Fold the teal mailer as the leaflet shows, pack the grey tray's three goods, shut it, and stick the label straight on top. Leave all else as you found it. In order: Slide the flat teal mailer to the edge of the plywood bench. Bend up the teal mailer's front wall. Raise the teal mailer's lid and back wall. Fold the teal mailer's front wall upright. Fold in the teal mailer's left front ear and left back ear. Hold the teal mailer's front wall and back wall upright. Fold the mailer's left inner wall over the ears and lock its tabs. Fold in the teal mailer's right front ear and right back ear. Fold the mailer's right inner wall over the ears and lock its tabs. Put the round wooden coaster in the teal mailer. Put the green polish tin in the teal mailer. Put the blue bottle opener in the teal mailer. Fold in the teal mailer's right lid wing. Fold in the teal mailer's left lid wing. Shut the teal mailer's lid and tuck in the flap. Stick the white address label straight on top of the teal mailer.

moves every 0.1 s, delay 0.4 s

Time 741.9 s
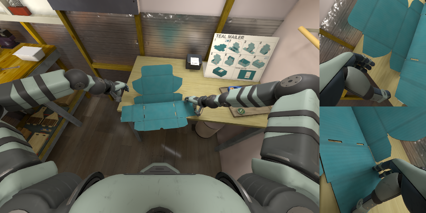C559 R552660349499600502445497583081t511486602i517587605m503597604r490584602e593556295 L449626345501600505465505406063t512498604i518423605m503422605r490422602e389555281 E500558

hold
hold
hold
R505512493501500501500t501517505i500494502m501488502 L503516496502501500500
R505509494503500503500t502523505i500491502m501486502 L504532490503501499500e494524496
R505506495504500503500t502523505r500502500 L504543485504501498500e492534491
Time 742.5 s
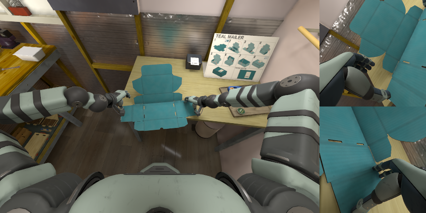C558 R551660349499600502445498583081t511486602i517587605m503597604r490584602e592556296 L452628337505599513471514405063t512498604i518423605m503422605r490422602e385557277 E500558

R504505497504500503500r500504500 L504547484505502498500e493537490
R502506499t501515503i501500500 L502544487504502499500
Rt501500500i501509498m500504500 L501537493503501499500
Rt501499500 L501530499
L501517500501500500500
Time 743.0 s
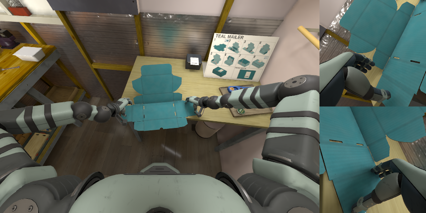C558 R552659348497600505445494583078t512491604i517579607m504584606r489585602e594556294 L453642332507598518470519407063t512498604i518423605m503422605r490422602e383566276 E500558

Rt500503501
Rt500505502
R501499499500500500500t500507502
hold
R500501500t500505502
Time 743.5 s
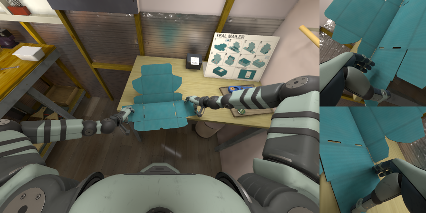C559 R552659348496600506445493583081t513487602i518587605m504587606r489588602e595556293 L453657329507597521469522408063t512498604i518423605m503422605r490422602e384578275 E500558

hold
hold
R501503497502501501500t501504501 L499505499
R502506496503501502500 L498510500
L498507506
